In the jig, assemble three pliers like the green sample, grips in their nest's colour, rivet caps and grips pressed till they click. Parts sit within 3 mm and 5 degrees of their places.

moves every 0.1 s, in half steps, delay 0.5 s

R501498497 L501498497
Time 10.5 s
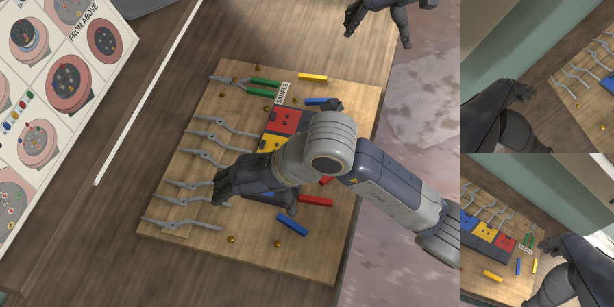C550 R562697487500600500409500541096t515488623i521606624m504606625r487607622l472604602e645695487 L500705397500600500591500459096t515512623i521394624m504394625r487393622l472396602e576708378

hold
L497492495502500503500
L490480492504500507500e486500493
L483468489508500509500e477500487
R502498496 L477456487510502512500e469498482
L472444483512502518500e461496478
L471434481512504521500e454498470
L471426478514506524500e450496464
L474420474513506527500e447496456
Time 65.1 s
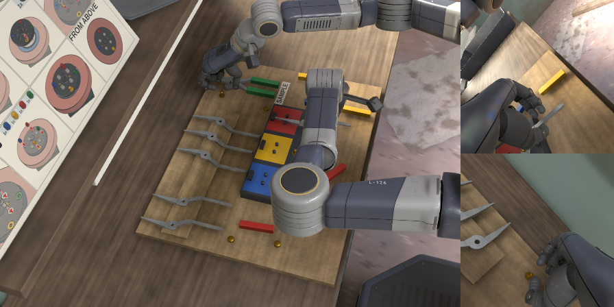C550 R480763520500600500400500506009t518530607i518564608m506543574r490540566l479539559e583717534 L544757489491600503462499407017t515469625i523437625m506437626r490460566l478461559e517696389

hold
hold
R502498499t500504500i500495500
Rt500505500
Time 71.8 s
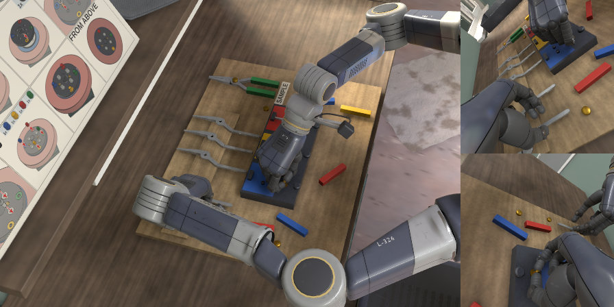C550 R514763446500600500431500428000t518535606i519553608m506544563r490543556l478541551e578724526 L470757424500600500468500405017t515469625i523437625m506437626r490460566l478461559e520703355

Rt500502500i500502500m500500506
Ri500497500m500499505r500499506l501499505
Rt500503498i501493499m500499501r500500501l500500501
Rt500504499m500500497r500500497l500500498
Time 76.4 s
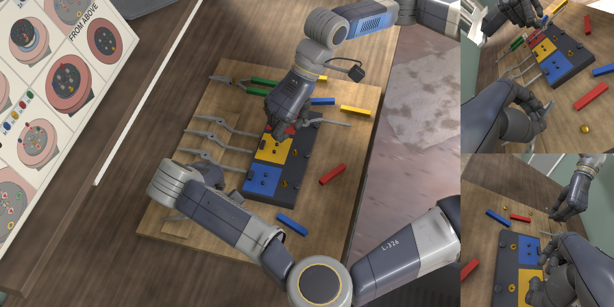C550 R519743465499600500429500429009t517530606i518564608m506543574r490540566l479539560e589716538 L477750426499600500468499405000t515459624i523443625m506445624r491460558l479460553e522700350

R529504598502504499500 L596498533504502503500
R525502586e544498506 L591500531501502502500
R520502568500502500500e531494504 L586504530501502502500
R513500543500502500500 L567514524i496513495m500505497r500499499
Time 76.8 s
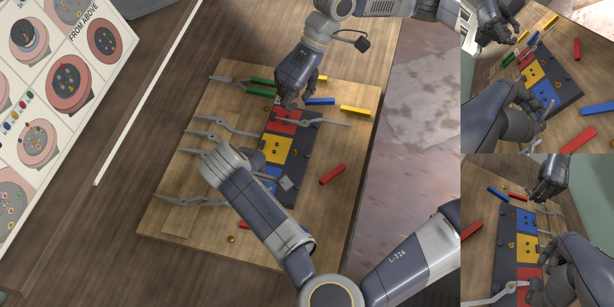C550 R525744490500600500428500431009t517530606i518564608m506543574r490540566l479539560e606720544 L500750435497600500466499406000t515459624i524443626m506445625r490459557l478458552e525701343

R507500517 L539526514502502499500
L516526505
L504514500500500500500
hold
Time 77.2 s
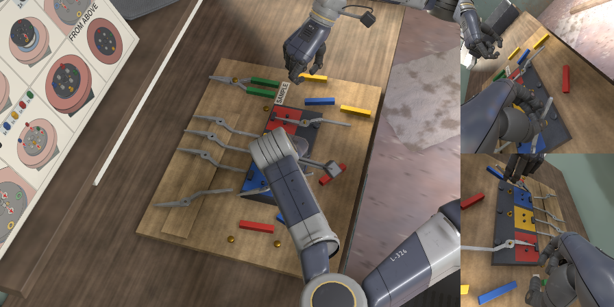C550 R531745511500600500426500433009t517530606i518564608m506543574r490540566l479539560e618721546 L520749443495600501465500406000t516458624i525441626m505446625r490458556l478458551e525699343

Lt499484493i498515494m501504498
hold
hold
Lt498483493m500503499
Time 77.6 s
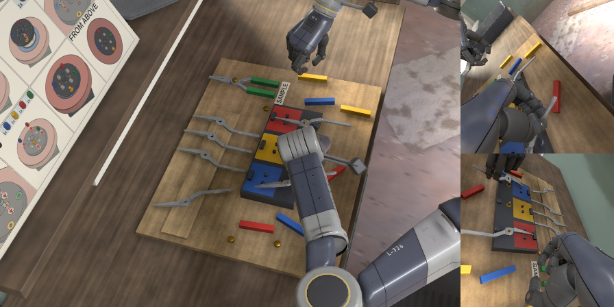C550 R533745517500600500425500434009t517530606i518564608m506543574r490540566l479539560e621721546 L530754446494600502464500407000t517459624i523440626m505447624r490457555l478458551e524700345

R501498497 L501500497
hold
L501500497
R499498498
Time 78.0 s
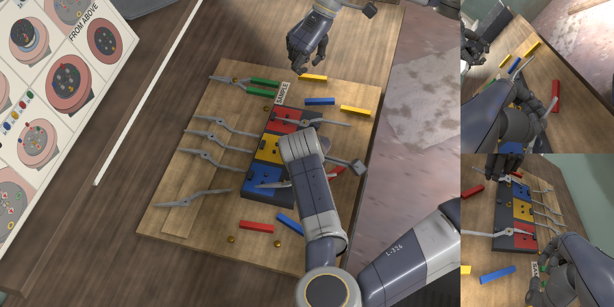C550 R533745516500600500425500433009t517530606i518564608m506543574r490540566l479539560e621721546 L530755446494600502465499406000t517459624i523441626m506447624r490457555l478458551e524700345

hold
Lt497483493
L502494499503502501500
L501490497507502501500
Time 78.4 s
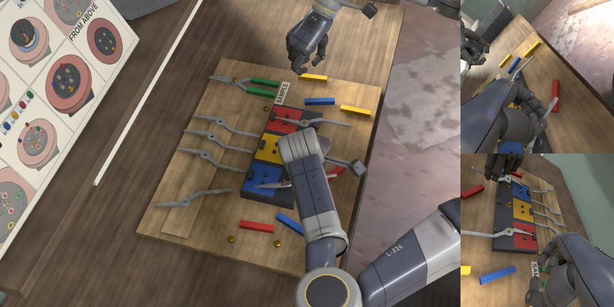C550 R533745516500600500425500434009t517530606i518564608m506543574r490540566l479539560e621721546 L530755446494600502465499406000t517459624i524441626m507447624r490457555l478458551e524700345

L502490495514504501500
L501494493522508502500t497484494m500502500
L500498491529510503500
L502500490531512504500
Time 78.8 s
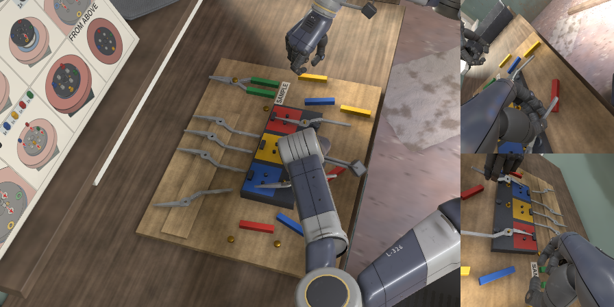C550 R532745516500600500425500434009t517530606i518564608m506543574r490540566l479539560e621721546 L530755446494600502465499406000t517459624i524441626m507447624r490457555l478458551e524700345

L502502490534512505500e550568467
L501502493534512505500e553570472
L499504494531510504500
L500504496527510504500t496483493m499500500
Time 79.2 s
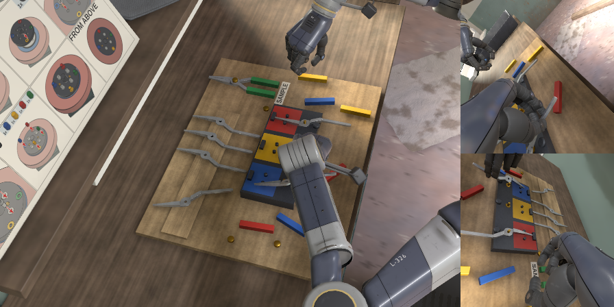C550 R532745516500600500425500434009t517530606i518564608m506543574r490540566l479539560e621721546 L529753446493599512462508408000t516459624i524441626m507446624r490457555l478458551e527705340

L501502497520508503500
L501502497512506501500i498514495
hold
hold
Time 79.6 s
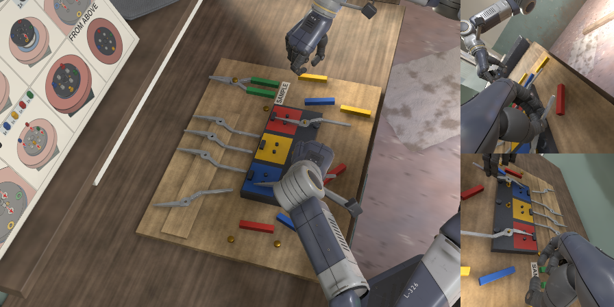C550 R532745516500600500425500434009t517530606i518564608m506543574r490540566l479539560e621721546 L529753445491593537454529416001t516460624i523440626m506447624r490457555l478458551e539719332

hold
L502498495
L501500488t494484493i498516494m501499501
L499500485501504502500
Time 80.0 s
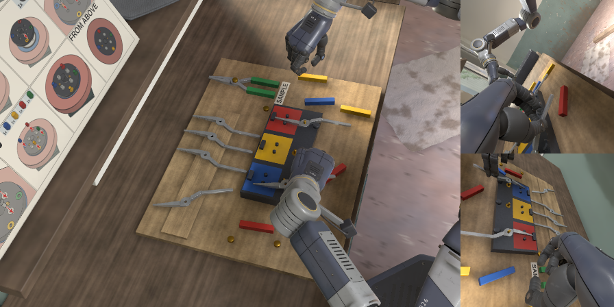C550 R532745516500600500425500434009t517530606i518564608m506543574r490540566l479539560e621721546 L529754444492586551449540424001t517459624i523440626m506448624r490457555l478458551e547730330

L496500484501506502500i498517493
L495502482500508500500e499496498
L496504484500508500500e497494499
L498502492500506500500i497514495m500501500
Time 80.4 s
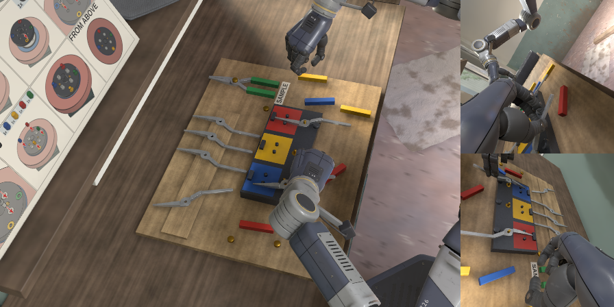C550 R532745516500600500425500434009t517530606i518564608m506543574r490540566l479539560e621721546 L529754444492586551449541424001t517459624i523439626m505447624r490457555l478458551e547730330

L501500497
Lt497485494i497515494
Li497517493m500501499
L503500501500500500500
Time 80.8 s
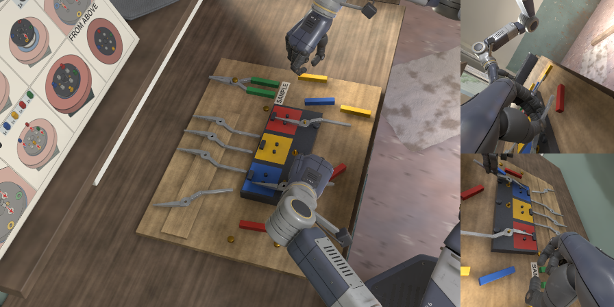C550 R532745516500600500425500434009t517530606i518564608m506543574r490540566l479539560e621721546 L528754441494585552446541426000t515459624i524440626m506446625r490457555l478458551e549730329

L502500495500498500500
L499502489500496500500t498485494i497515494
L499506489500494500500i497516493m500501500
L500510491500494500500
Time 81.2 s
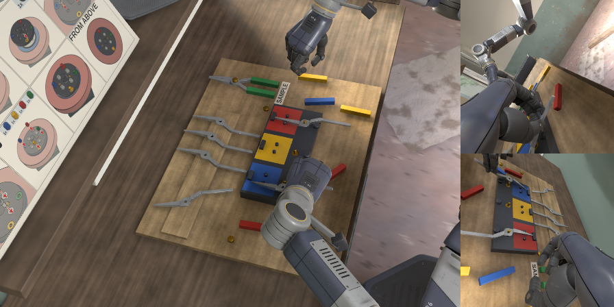C550 R532745516500600500425500434009t517530606i518564608m506543574r490540566l479539560e621721546 L527754439495585552445541427000t514458624i524440626m506446625r490457555l478458551e549730329

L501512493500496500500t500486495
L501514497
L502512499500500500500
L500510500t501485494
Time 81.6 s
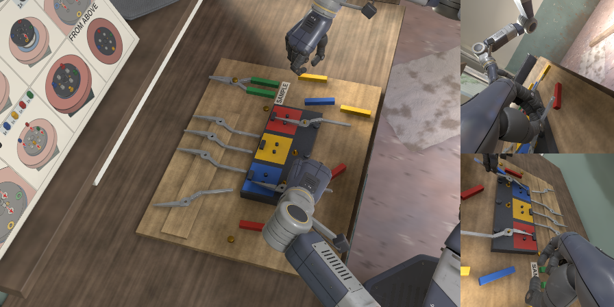C550 R532745516500600500425500434009t517530606i518564608m506543574r490540566l479539560e621721546 L527755439494586551446541426000t514458624i524441626m506446625r490457555l478458551e550730328

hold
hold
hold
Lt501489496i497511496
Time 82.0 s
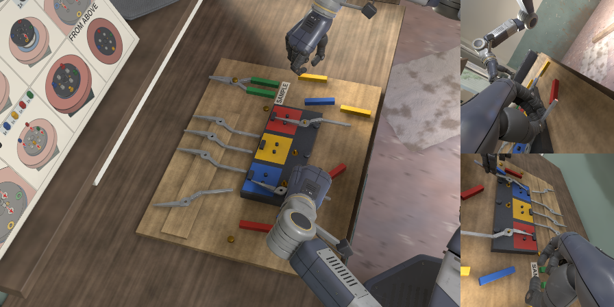C550 R532745516500600500425500434009t517530606i518564608m506543574r490540566l479539560e621721546 L527757437492586551449541424000t513459624i525442625m507446625r490457555l478458551e553732327

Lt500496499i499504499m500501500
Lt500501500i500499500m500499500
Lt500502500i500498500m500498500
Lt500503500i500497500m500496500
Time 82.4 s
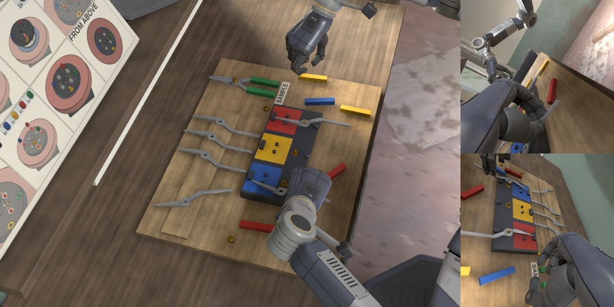C550 R532745516500600500425500434009t517530606i518564608m506543574r490540566l479539560e621721546 L527758437492585551449541424000t513459624i525442625m507446625r490457555l478458551e554732327

Lt500504500i500496500m500495501
Lt500508500i500494500m500491501r500501504l500501504
Lt501507500i499498499l500501503
Li499500500m500496500r500502507l501502506
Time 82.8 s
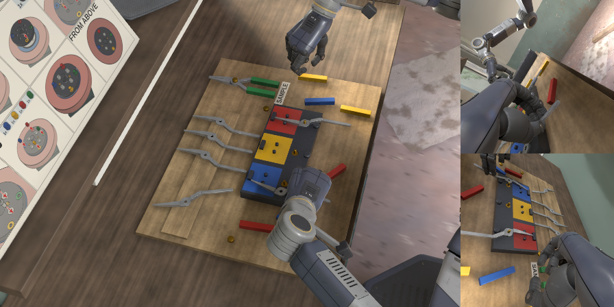C550 R532745516500600500425500434009t517530606i518564608m506543574r490540566l479539560e621721546 L527758437492585551449541424001t513460624i525441626m507446625r490457555l478458551e554732327

Lr500501503l500500503
L502498499t501501500i500501500m500501500l500499503
L502494499495500498500r500500502l500500502
L503490501487500498500l500500502
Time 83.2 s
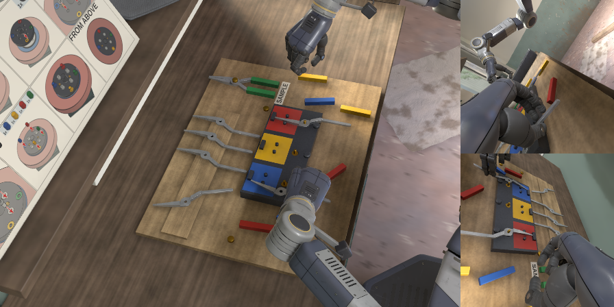C550 R532745516500600500425500434009t517530606i518564608m506543574r490540566l479539560e621721546 L526759437492586551449540424014t513466624i525435626m507438625r490458557l478459552e553732327

L503486505476500497500
L501482506469498496500r500500502l501500501e431426514
L501482506465498494500r500500502l501501501e428420522
L502484508465498494500e433422531
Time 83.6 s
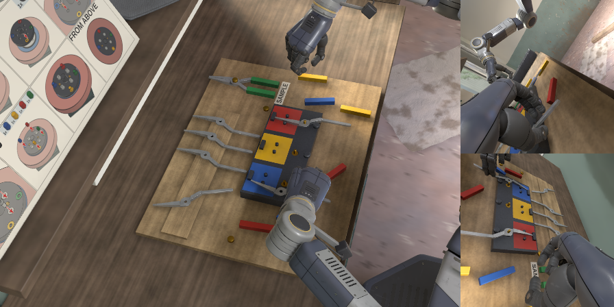C550 R532745516500600500425500434009t517530606i518564608m506543574r490540566l479539560e621721546 L527759437492586551449540424018t515469624i524436625m507436625r490459562l478459557e553732327

L502486508466498495500
L501490506466498495500
L503492505470500495500
L502494504478500496500
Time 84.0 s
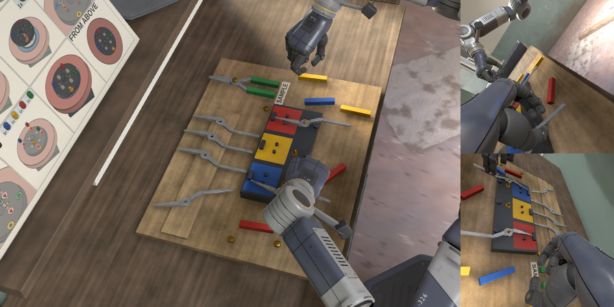C550 R532745516500600500425500434009t517530606i518564608m506543574r490540566l479539560e621721546 L527756437494593536450529418017t515469624i524437625m506437625r490459564l478460558e543722328

L503498501
L502500499
L501500497500500500500
hold
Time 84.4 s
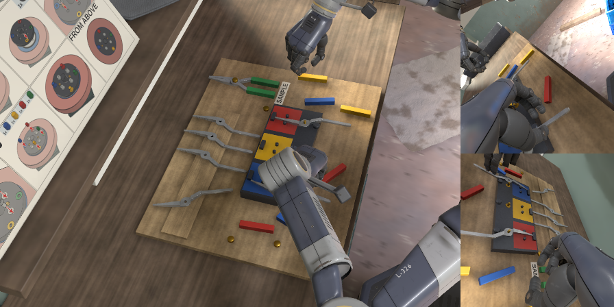C550 R532745516500600500425500434009t517530606i518564608m506543574r490540566l479539560e621721546 L527754438498599510452508412017t515469624i524437625m506437625r490459565l479461559e530706337

L502500499
L504508498500498500500
L504518498
L503522496
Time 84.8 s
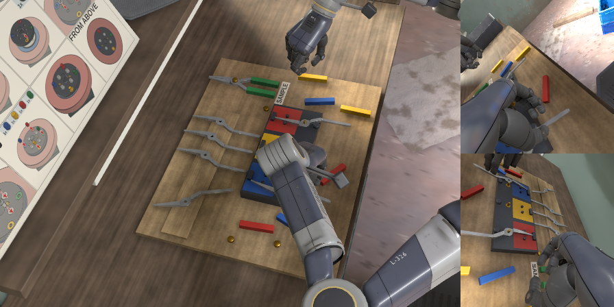C550 R532745516500600500425500434009t517530606i518564608m506543574r490540566l479539560e621721546 L527753438500600500453500412017t515469624i524437625m506437625r490459565l479461559e526702341

L502522499
L502516499
L502510499
hold
hold
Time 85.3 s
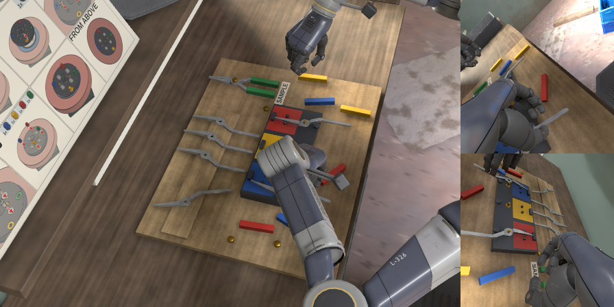C550 R532745516500600500425500434009t517530606i518564608m506543574r490540566l479539560e621721546 L527755438500600500453500412017t515469624i524437625m506437625r490459565l479461559e526703341

hold
Rt500499502i500501503
Rt501493509i498509511m499500510
Rt500480517i499523517m498514534
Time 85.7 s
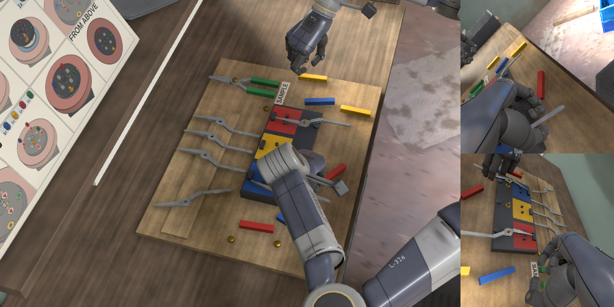C550 R532745516500600500425500434009t517530606i518564608m506543574r490540566l479539560e621721546 L527759438500600500453500412017t515469624i524437625m506437625r490459565l479461559e527705341

Rt499467515i502534513m499543547
Rt498467508i506529505m499558539
Rt499478500i506514500m500545517
Rt498490499i505503500m502521503
Rt499496499i503502500m502511499
hold
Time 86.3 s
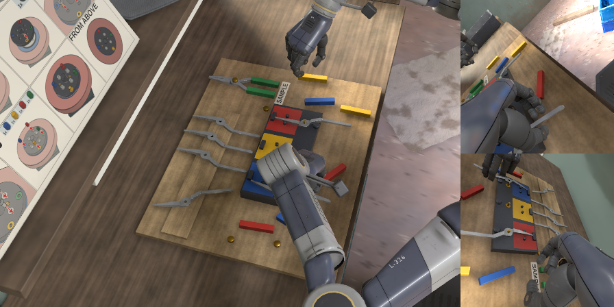C550 R532745516500600500425500434022t518522616i516575620m506543587r490540566l479539560e621721546 L527759438500600500453500412017t515469624i524437625m506437625r490459565l479461559e527705341

Rt500506501i500498500m500498499 Lt500498500i500502500m500503500
Rt500513502i500487501m500488500 Lt500496500i500504500m500505500
Rt500514501m500488500 Li500504500m500505500
Rt500512500i500489500m500487500 Lt500496500i500504500m500506500
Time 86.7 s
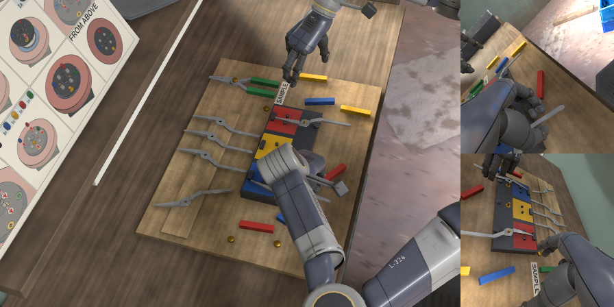C550 R532745516500600500425500434096t516490623i522603625m505599626r490540566l479539560e621721546 L527759438500600500453500412017t515469624i524437625m506437625r490459565l479461559e527705341

Rt500510499i500490499m500488500 Lt500496500i500505500m500506500
Rt500512500i500490500m500488500 Lm500506500
Rt500514500i500489500m500488500 Lt500501500i500505500m500501499
Rt500512500i500488500m500488500 Li500505500
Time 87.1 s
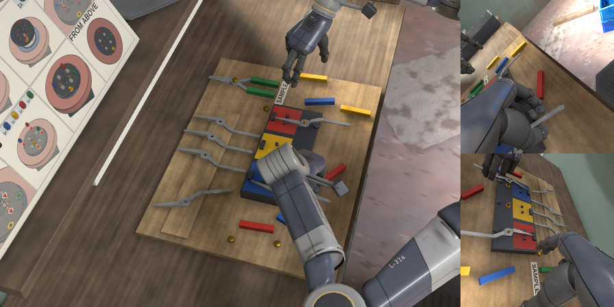C550 R532745516500600500425500434096t515491624i524602625m506602625r490540566l479539560e621721546 L527759438500600500453500412015t515469624i524438625m507438626r490459565l479461559e527705341

Rt500510500i500488500m500488500 Lt500499500m500502499
Rt500509500i500488500m500488500 Lt501491498i499502499m499506499
Rt500509500i500495500m500495500 Lt501484495i498504497m499508497r500500497l500500497
Rt500508500i500494500m500495500 Lt502479492i498506496m499510495
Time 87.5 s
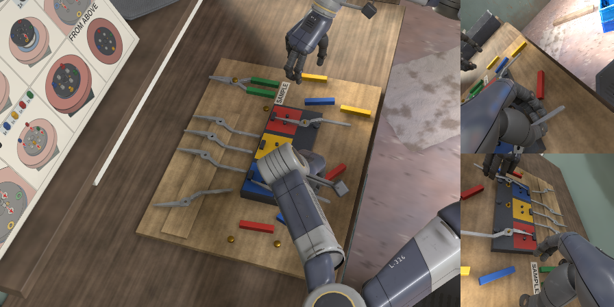C550 R532745516500600500425500434064t515507624i524586625m506585625r490540566l479539560e621721546 L527759438500600500453500412005t515464624i524443625m507444626r490459565l479461559e527705341

Rt500503500i500496500m500497500 Li498507497l501500497
Ri500498500m500499500 Lt502481493i498508497m499510495r500500497l501499498
R501498497t500506498i500496499m500496499r500500499l500500499 Ll501499498
R487500480500494500500t500501500i500498500m500499500l500499500 L502494499t501482494r500500497l500500498e497488499
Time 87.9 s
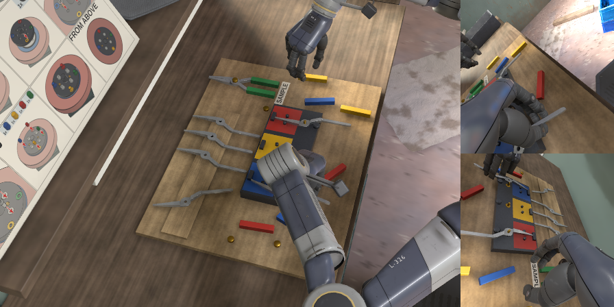C550 R532745516500600500425500434035t515521624i524571626m506571625r490540566l479539560e621721546 L527759438500600500453500412005t515466625i524447626m507446625r490459565l479461559e527705341

R466500457500488500500t500507498i499496499m500496499r500500498l500500499 L502486499r500500497l500500498e497486499
R447502438500484500500t500498501i500501500m500501500r499500500l500500501 L502474499501498502500
R436502425500482500500r500500501 L501466502501496502500t501482493r499499497l500499498
R433500420501480502500m500502501r500500501e409484482 L508472519502490504500
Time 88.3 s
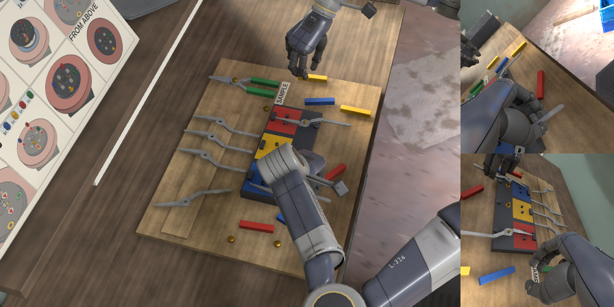C550 R532745516500600500425500434021t515529624i524564626m506564625r490540566l479539560e621721546 L527759438500600500453500412002t516463624i524446625m506447626r490459562l479460556e527705341

R433500420501480502500e408480476 L516484539502484508500
R434502422500480500500e408480467 L516498539502486508500r500499499l500499499
R435502424500478500500 L510512524503490505500
R434502422501478502500 L506512511
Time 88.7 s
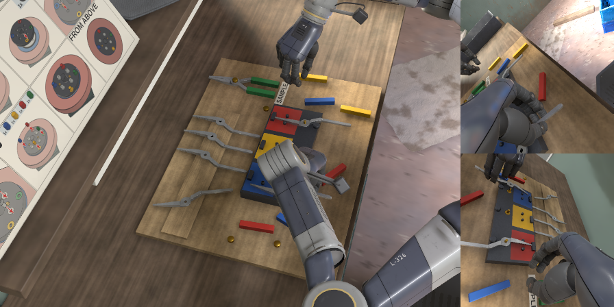C550 R525745508500600500431500428013t515533623i523561625m506561625r490540565l479539559e612720545 L527756438500600500454500411002t515463624i523446625m506447626r491460559l479460553e526703341

R433500420499480503500
R434500422499480503500e419478436 L502500499
R435502424501480502500e421474427
R440514430501482502500e432482423
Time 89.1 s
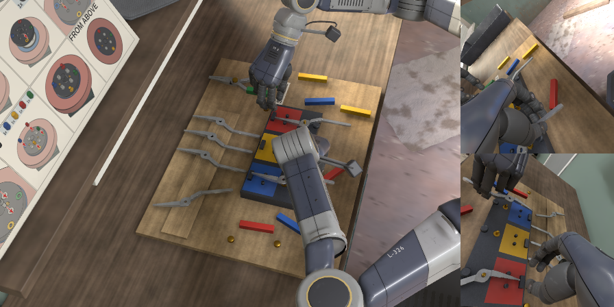C550 R510746491501600500443501418018t515530624i524563625m506563625r490540566l478539560e592715540 L529753445496600501462499407002t515463624i523446625m506447626r490459557l478459552e524699344

R450530438498486501500e447492426
R468542460498490501500
R486546482501494502500 Lt500483493m499511494r500499499
R497532495
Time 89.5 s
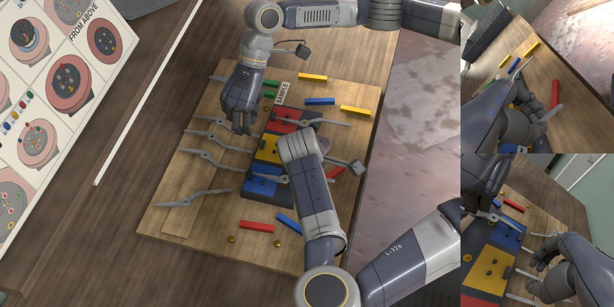C550 R495746474501600500457500410018t515530624i524563625m506563626r490540566l478539560e573711527 L530755446495600501464499407002t515463624i523446625m506447626r490458556l478458551e524699345

R502512499
hold
hold
hold
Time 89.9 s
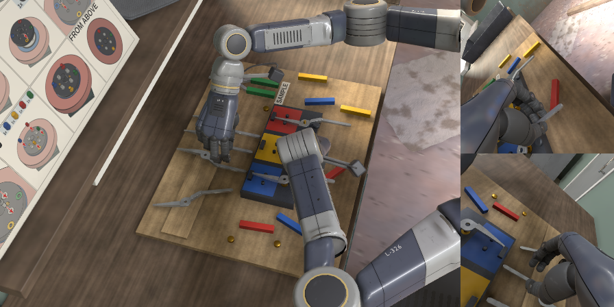C550 R484752461501600500468500405018t515530624i524563625m506563626r490540566l478539560e561709512 L529755446495600502464500407002t515463624i523446625m506447626r490458556l478458551e524699345

hold
R503498501
R504498503 L503498501
hold
